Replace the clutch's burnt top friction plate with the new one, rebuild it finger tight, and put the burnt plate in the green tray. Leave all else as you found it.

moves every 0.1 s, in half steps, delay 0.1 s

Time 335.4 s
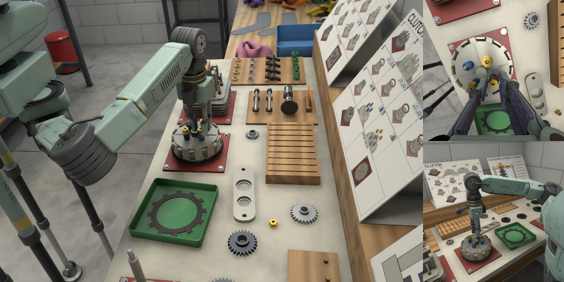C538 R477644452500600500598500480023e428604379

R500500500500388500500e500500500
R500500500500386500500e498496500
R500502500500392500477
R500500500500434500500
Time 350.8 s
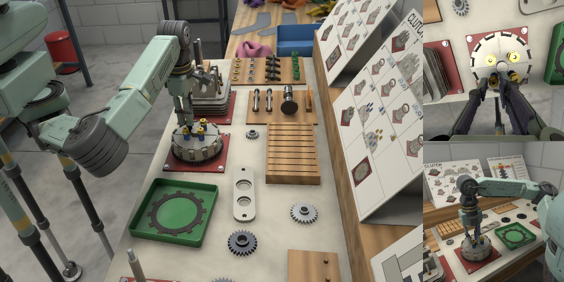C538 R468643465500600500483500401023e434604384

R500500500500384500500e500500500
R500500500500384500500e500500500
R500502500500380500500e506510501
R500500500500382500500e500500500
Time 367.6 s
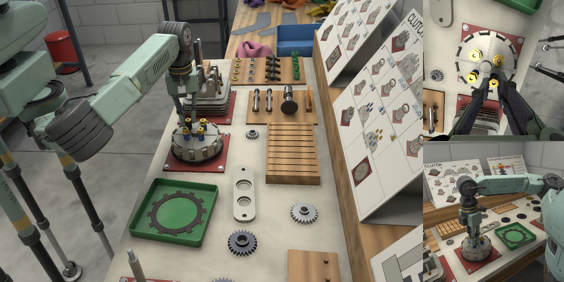C538 R468644465500600500400500502016e428593385

hold
hold
R498500500500454500510
R498500500500408500507e528548495
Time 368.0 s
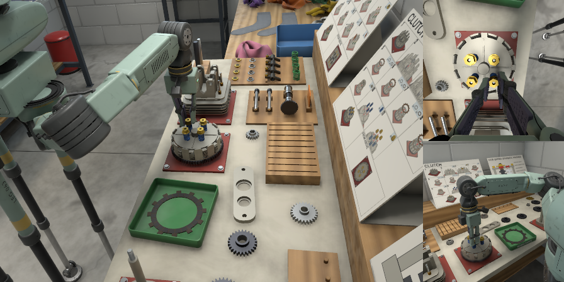C538 R468644465500600500401500513016e427592385

R498500500500390500500
R500500500500388500500
R502500500500386500500e520536501
R500500500500388500500e512524501
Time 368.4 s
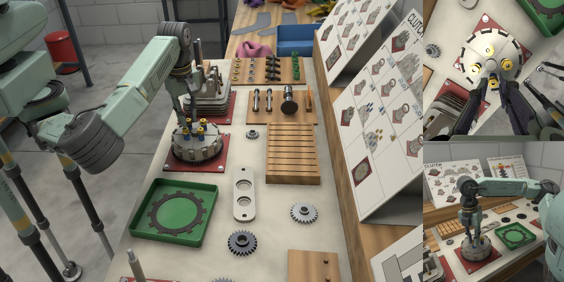C538 R468644465500600500418500443023e432602384

R500500500498388500500e502502500
R500500502500390500500e500496502
R500500500500390500500e498496500
R500500500500388500500e498498500
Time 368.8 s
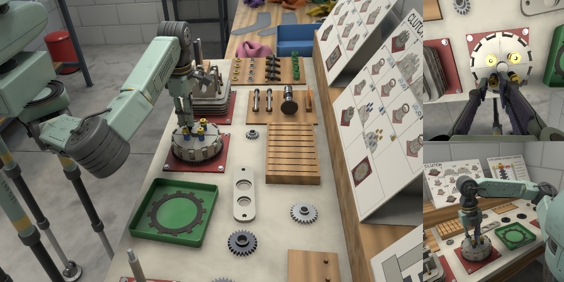C538 R468644465500600500485500401023e434604384

R500500500500390500500e500504498
R500500500500388500500e498498500
R500500500500386500500e500500500
R500500500500390500500e500500500
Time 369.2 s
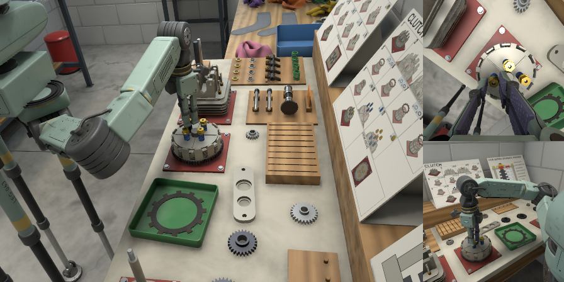C538 R468644465500600500563500422023e434604384

R500500500500390500500e498498500
R500500500500388500500e500500500
R500500500500388500500e498498500
R500500500500390500500e500500500
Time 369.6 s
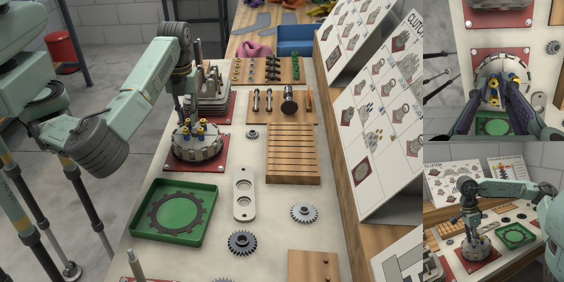C538 R468644465500600500600500504023e433604384

R500500500500390500500e500500500
R500500500500388500500e500496502
R500500500500386500500e502502500
R500500500500390500500e500500500
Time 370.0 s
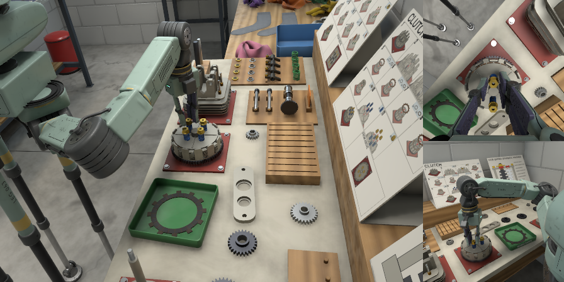C538 R468644465500600500572500569023e433604384

R500500500500388500500e501500502
R500500500500390500500e500496502
R500500500500388500500e500496502
R500500500500394500477e501500502
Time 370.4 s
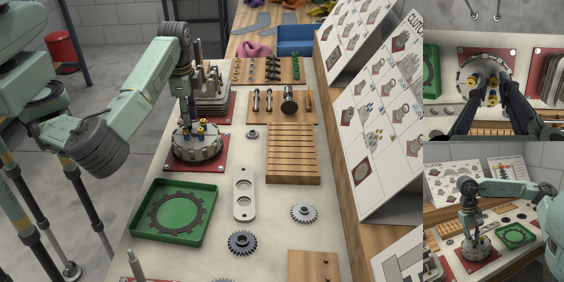C538 R468644465500600500500500600023e433604384

R500500500500434500500
R500500500500476500500
hold
hold
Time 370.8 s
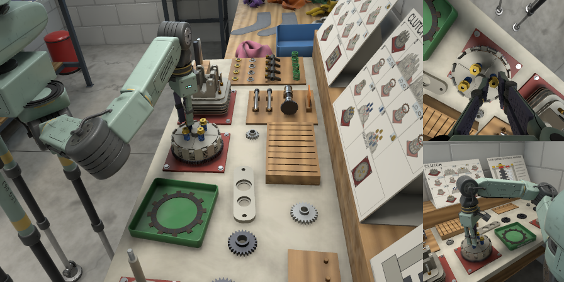C538 R468644465500600500452500588017e434604384

hold
hold
hold
R500500502500508500500
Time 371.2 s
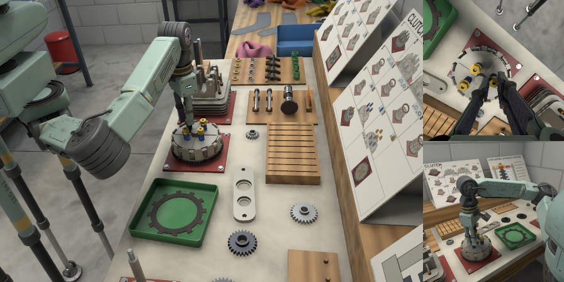C538 R468644465500600500452500587016e434604384

R498500501500546500500
R498500501500588500500e475454500
R500500502500610500500
R500500502500614500500e483470502
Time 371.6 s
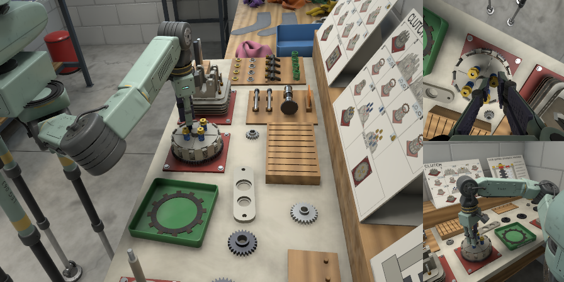C538 R468644465500600500481500598016e431600384

R500500502500614500500e491484502
R500500502500614500500e498496500
R500500502500612500500e504508499
R500500502500614500500e502504500
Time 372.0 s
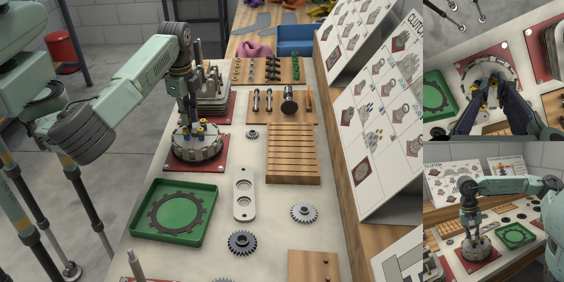C538 R468644465500600500559500581016e429595384

R500500502500614500500e498498500
R500500502500616500500e500498500
R501500502500616500500e496492499
R501500502500616500500e502500500
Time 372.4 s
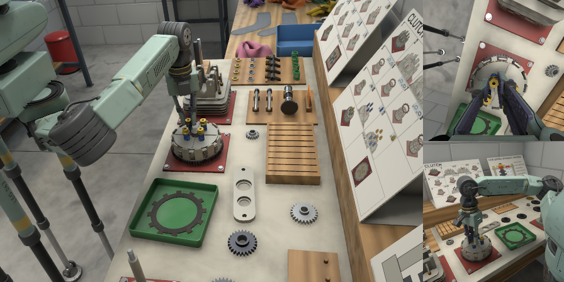C538 R468644465500600500600500500016e429595384

R502500500500612500500e506510500
R502500500500614498500e498500500
R502500500500614498500e498500500
R502500500500614500500e498496500
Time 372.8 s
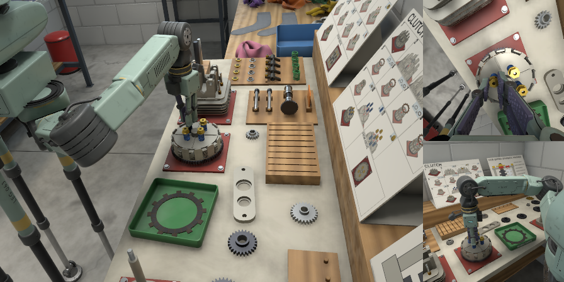C538 R468644465500600500568500427016e429596384

R500500500500614500500e500498500
R500500500500612500500e504506499
R500500500500610500500e500502500
R500500500500610500500e498496501
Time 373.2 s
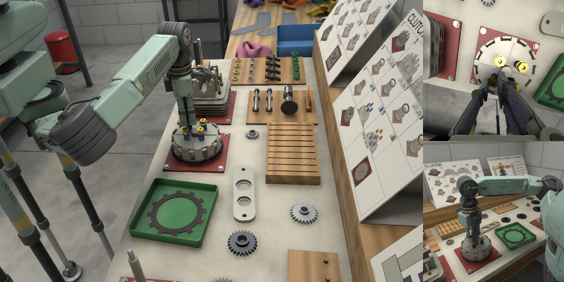C538 R468644465500600500502500400016e429596384

R500500500500614500500e500500500
R500500500500606500500e498496500
R499500498500568500500
hold
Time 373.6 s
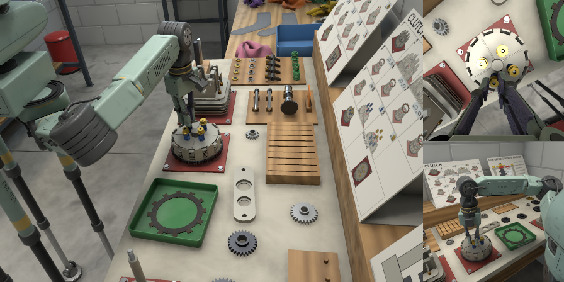C538 R468644465500600500430500429017e429596384

R498500500498506501500
hold
hold
R498500500500500500510
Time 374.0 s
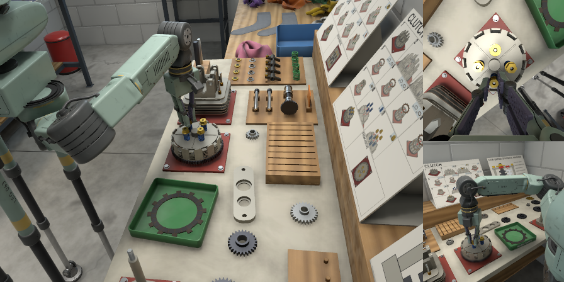C538 R468644465500600500422500437016e429594384

R498500500500500500509
hold
hold
R500498500
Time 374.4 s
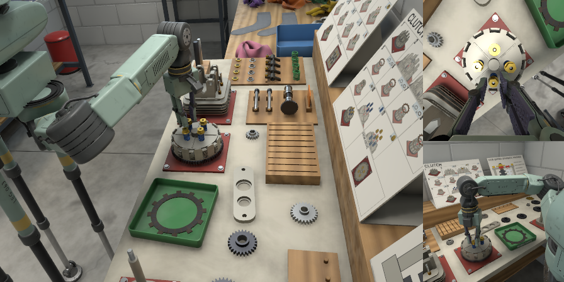C538 R468644465500600500422500437025e428594384

R500484500
R500466500500500500503
R496448499e498486508
R489436501500500500521
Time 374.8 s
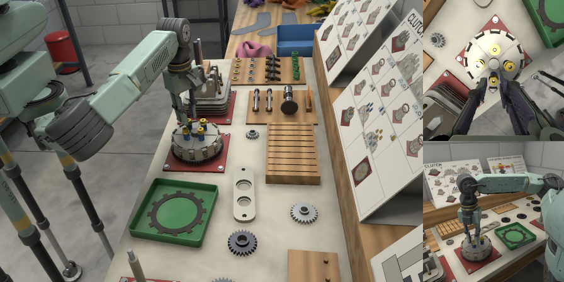C538 R468639465500600500422500438028e428592385

R474434504
R459436506500500502539
R451440508
R449446508500500500533
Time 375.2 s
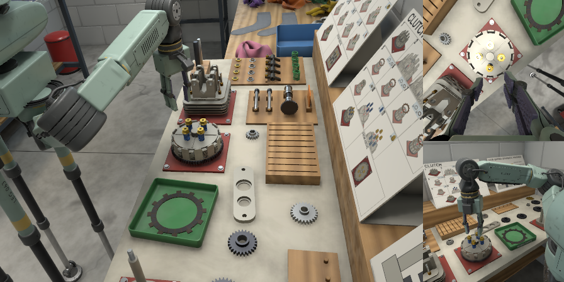C538 R463626466500600500422500438047e425587386

R457458506
R470472503
R485486502
hold
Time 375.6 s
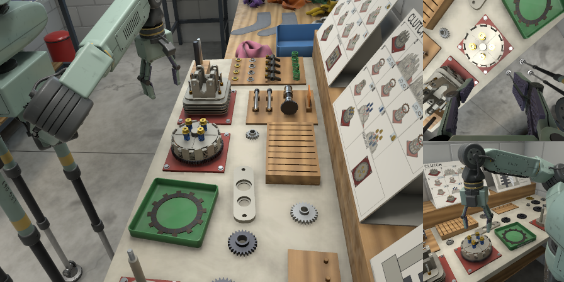C538 R453617467501600500422501438079e421582387

hold
hold
hold
hold
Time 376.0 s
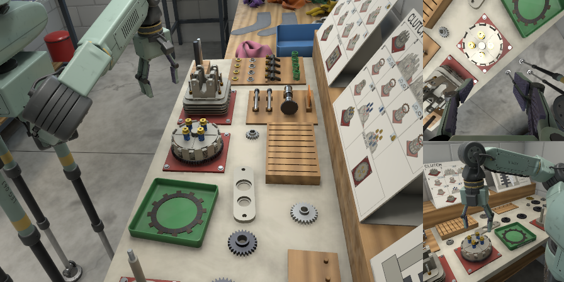C538 R453617467500600500422500438080e421582387

hold
hold
hold
hold
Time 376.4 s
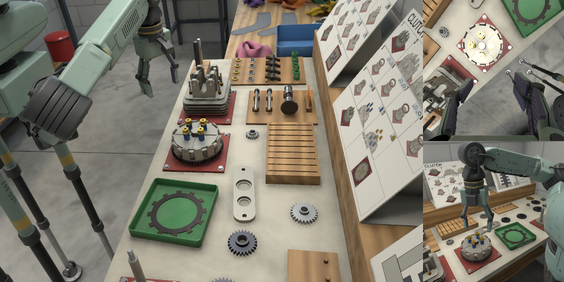C538 R453617467500600500422500438080e421582387

done
